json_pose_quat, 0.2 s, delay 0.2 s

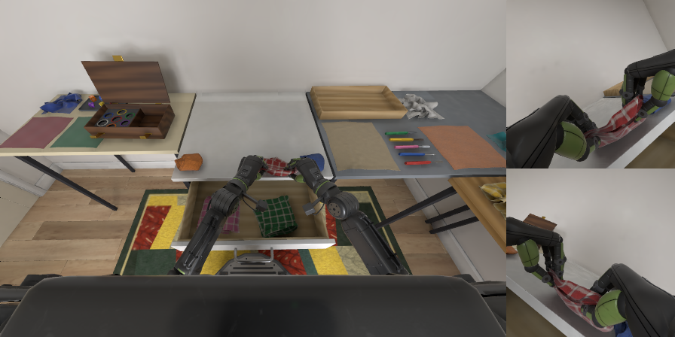R 451 -132 841, 52 45 -72, 73 20 65, 0, tips 15 36 124, 20 50 126, 4 49 126, -13 47 122, -27 49 109. L 461 -45 843, 53 -45 -72, -72 21 -66, 0, tips 15 -34 124, 21 -47 125, 4 -47 125, -12 -47 122, -28 -49 109. Base. Head 0 55. Camera 92 -1 1362, 57 0 -82, 0 -100 0
{"right": {"position": [0.451, -0.132, 0.841], "rotation": [0.097, 0.519, 0.770, 0.359], "gripper": 0.000, "thumb": [0.015, 0.036, 0.124], "index": [0.020, 0.050, 0.126], "middle": [0.004, 0.049, 0.126], "ring": [-0.013, 0.047, 0.122], "little": [-0.027, 0.049, 0.109]}, "left": {"position": [0.461, -0.045, 0.843], "rotation": [0.099, -0.516, 0.771, -0.361], "gripper": 0.000, "thumb": [0.015, -0.034, 0.124], "index": [0.021, -0.047, 0.125], "middle": [0.004, -0.047, 0.125], "ring": [-0.012, -0.047, 0.122], "little": [-0.028, -0.049, 0.109]}, "base": [0.000, 0.000, 0.000], "head": [-0.002, 0.961]}

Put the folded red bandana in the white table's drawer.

{"right": {"position": [0.458, -0.133, 0.850], "rotation": [0.091, 0.518, 0.774, 0.353], "thumb": [0.017, 0.054, 0.118], "index": [0.020, 0.039, 0.122], "middle": [0.005, 0.043, 0.123], "ring": [-0.013, 0.047, 0.121], "little": [-0.027, 0.050, 0.109]}, "left": {"position": [0.465, -0.046, 0.854], "rotation": [0.094, -0.515, 0.775, -0.353], "thumb": [0.017, -0.051, 0.118], "index": [0.020, -0.037, 0.121], "middle": [0.005, -0.043, 0.123]}, "head": [-0.004, 0.961]}
